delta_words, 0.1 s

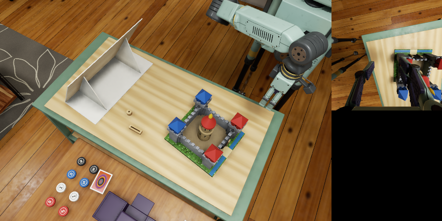R 370 730 448, 0 100 0, -66 0 -76, 63. Base. Camera 985, 0 88 48, 100 0 0

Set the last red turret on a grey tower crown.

done
